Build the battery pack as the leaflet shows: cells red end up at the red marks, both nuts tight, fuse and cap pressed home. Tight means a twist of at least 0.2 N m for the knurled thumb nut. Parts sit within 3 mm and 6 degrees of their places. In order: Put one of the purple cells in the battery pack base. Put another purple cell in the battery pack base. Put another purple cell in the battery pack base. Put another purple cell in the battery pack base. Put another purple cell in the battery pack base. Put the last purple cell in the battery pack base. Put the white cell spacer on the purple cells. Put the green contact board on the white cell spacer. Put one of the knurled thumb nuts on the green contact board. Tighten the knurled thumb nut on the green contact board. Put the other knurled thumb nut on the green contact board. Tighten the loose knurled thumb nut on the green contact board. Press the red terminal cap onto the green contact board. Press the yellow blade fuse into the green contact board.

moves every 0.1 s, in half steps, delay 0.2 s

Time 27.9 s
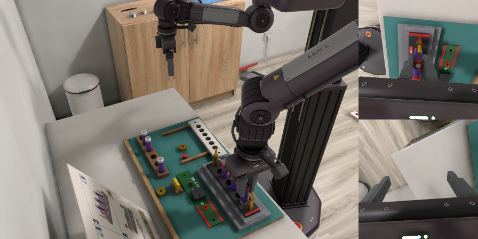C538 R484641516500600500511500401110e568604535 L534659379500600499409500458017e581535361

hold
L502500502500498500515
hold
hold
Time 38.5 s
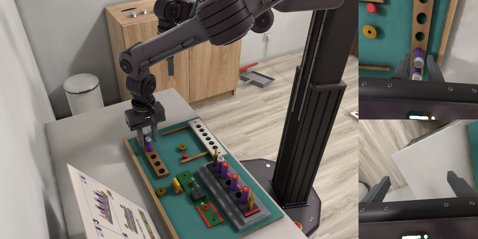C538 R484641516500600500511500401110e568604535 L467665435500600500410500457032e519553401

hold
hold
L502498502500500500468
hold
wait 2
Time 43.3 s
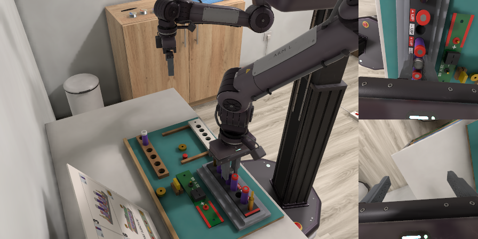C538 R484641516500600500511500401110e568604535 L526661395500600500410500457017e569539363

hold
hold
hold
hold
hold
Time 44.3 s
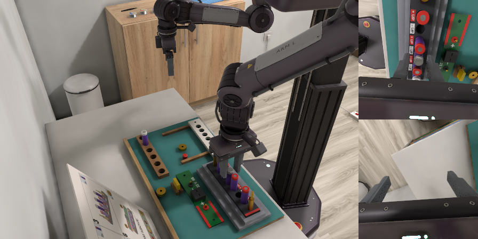C538 R484641516500600500511500401110e568604535 L526655395500600500410500457032e573537362

L445466544
L426488559
L418500564e394512531
L420502566
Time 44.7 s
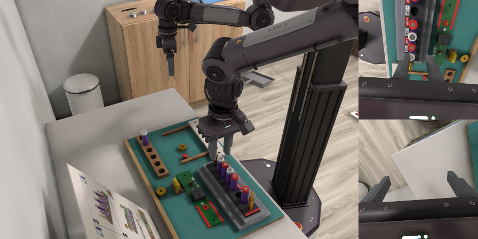C538 R484641516500600500511500401110e568604535 L515646404500600500410500457032e563537364

L420502564
L422504565
L422502565
L420502564
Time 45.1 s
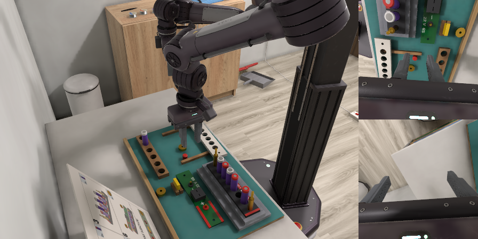C538 R484641516500600500511500401110e568603535 L496648418500600500410500457032e542541373

L418504564
L420504566e427510577
L420502566
L428514557
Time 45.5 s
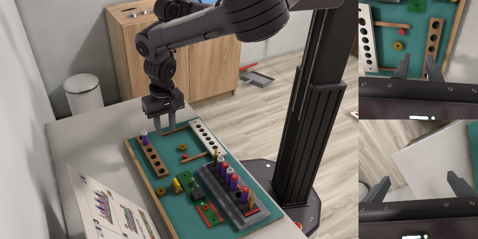C538 R484641516500600500511500401110e568604535 L478649432500600500410500457032e525544388

L443538548
L464556531
L487564513
L500554500
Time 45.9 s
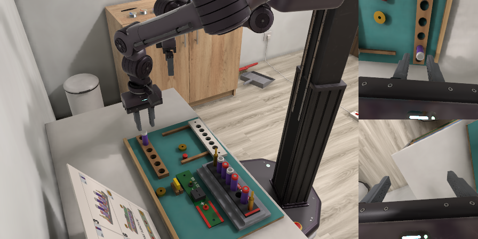C538 R484641516500600500511500401110e568604535 L464657443500600500410500457032e516549405

L504534498
L502516500
hold
hold
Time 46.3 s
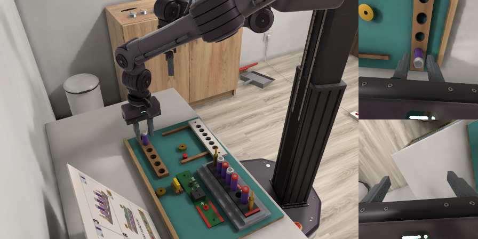C538 R484641516500600500511500401110e568604535 L464665443500600500410500457032e516555409

hold
L502498500500500500468
hold
hold
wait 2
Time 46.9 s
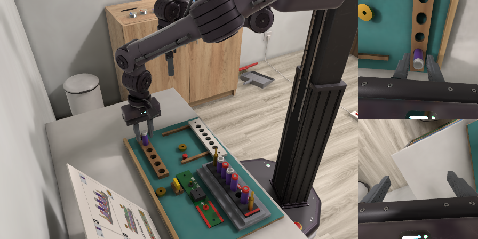C538 R484641516500600500511500401110e568604535 L464666443500600500410500457025e516555409

hold
L502488500
L502472500
L504456500
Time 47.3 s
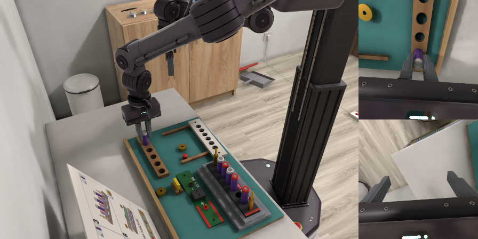C538 R484641516500600500511500401110e568604535 L464665443500600500410500457017e516554409

L508444499
L521442485e506464466
L544448465
L565460447
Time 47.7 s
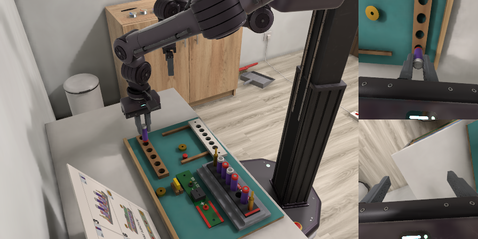C538 R484641516500600500511500401110e568604535 L465655442500600500410500457017e517548402

L578474435
L583482430
L583486430
L582486432
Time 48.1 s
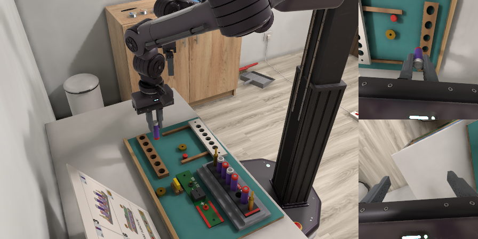C538 R484641516500600500511500401110e568604535 L479648429500600500410500457017e530542383

L582486432e574476443
L582486432
L582486434
L584486432
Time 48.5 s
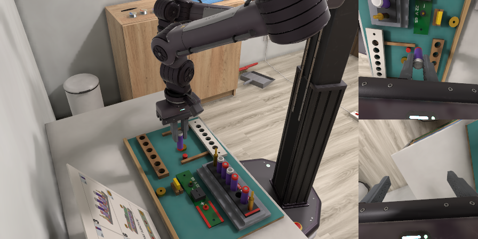C538 R484641516500600500511500401110e568604535 L497645414500600500410500457017e548538369

L583486430
L583486430
L582486432
L574500441
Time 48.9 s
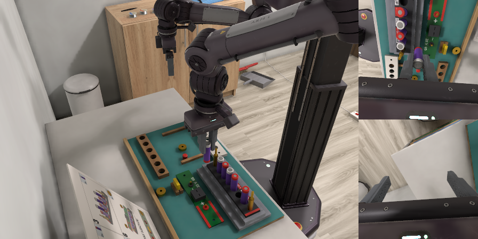C538 R484641515500600500511500401110e568604535 L516642398500600500410500457017e572534362

L561524452
L538548467
L517564487
L504556500
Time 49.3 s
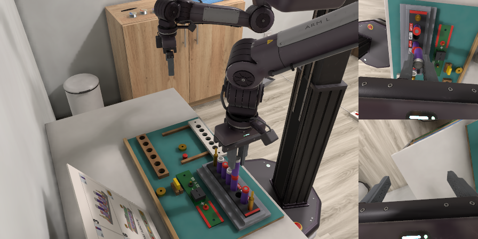C538 R484641516500600500511500401110e568604535 L530645385500600500410500457017e586533361

L502534502
L502514502
hold
L504498502
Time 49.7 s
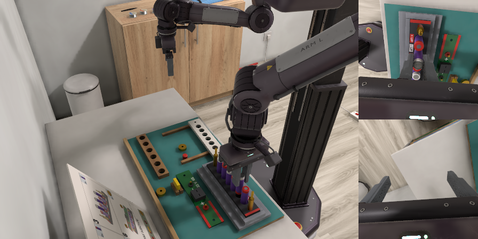C538 R483641516500600500511500401110e568604535 L531656384500600500410500457017e581535361

hold
hold
L500502502
L500508502
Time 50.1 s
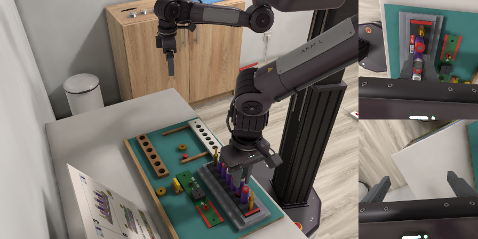C538 R484641516500600500511500401110e568604535 L532656384500600500410500457017e581535361

L502512502
L502516502
L502516504
L502514502
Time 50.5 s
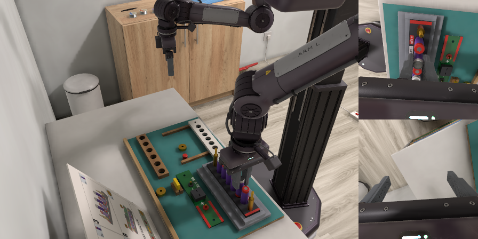C538 R484641516500600500511500401110e568604535 L531658384500600500410500457017e579536361

L502508502
hold
hold
L502500502500500500515
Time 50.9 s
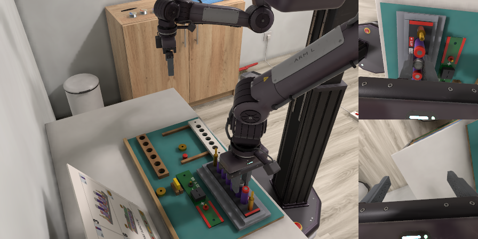C538 R484641516500600500511500401110e568604535 L531661384500600500410500457017e578536361

hold
hold
hold
hold
hold
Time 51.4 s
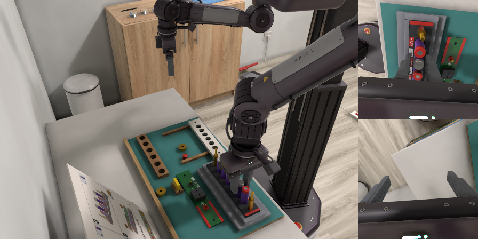C538 R484641516500600500511500401110e568604535 L532661384500600500410500457032e577537361

L500486502
L500468502
L500448506
L499428514
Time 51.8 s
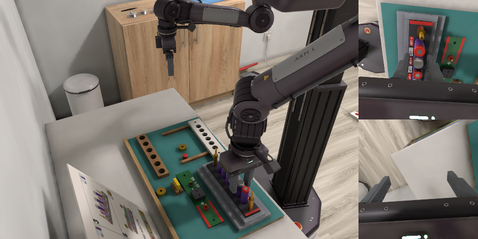C538 R484641516500600500511500401110e568604535 L531658384500600500410500457032e579536361

L494430534500502500500
L486452563
L480480586500502500526
L474500596e414516508
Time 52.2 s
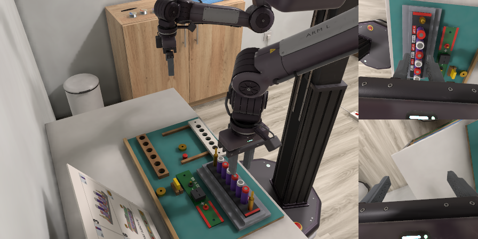C538 R484641516500600500511500401110e568604535 L530645392500600500409500458032e583533361

L475508600e399516515
L475508600498502500500
L479510602
L479510600
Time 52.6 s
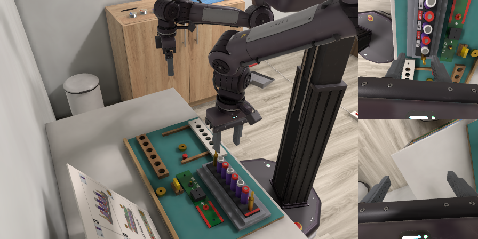C538 R484641516500600500511500401110e568604535 L523646413500600500409499459058e562537364

L477510600
L477514600502502500500
L478528592e416530564
L483550577500502500500e430538567
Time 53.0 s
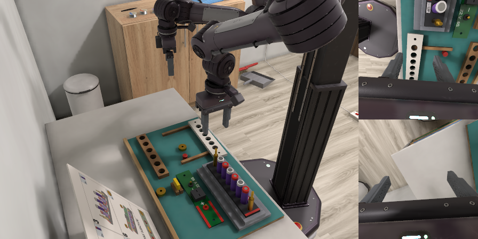C538 R484641516500600500511500401110e568604535 L518649435500600500408500460058e541544374

L488562553
L494560528
L501546510
L502528502
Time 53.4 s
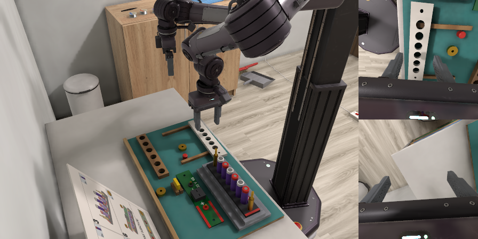C538 R484641516500600500511500401110e568604535 L514662448500600500408500460058e530553386

L502512500
hold
hold
L500514502
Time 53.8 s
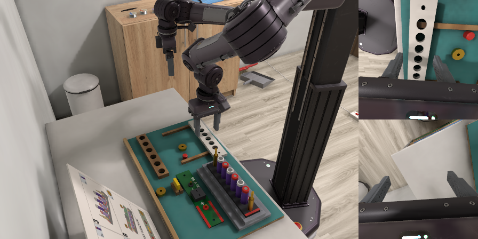C538 R484641516500600500511500401110e568604535 L515666448500600500408500461058e530555387

L500528500
L502532500
L502528500
L504520500
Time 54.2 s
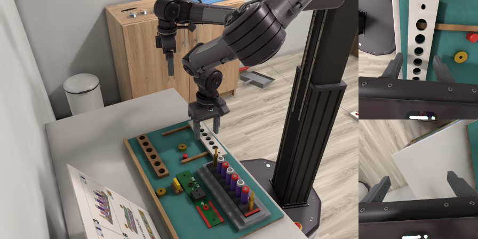C538 R484641516500600500511500401110e568604535 L514671448500600500408500461058e530558389

L502510502
hold
hold
L500498502500500500460
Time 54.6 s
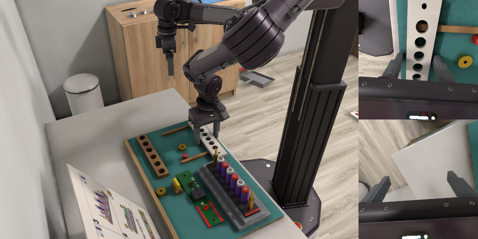C538 R484641516500600500511500401110e568604535 L515674448500600500408500461058e531560390

L500498500500500500460
L502500500500500500460
hold
L502498502
L502498502500500500460
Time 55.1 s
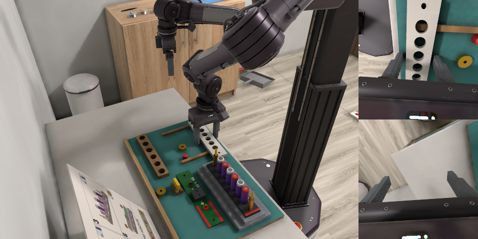C538 R484641516500600500511500401110e568604535 L515674448500600500408500461054e531560390

L502498502500500500490
L502498502500500500490
L500496502500500500490
L500478500e494486498
L502456500e495474490
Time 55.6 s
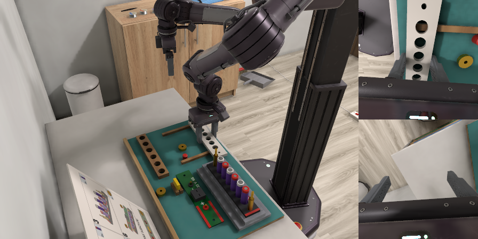C538 R484641516500600500511500401110e568604535 L514674448500600500408500461043e531560390

L504432498e501466480
L505414490e508456469
L510410467498498500500
L514420445
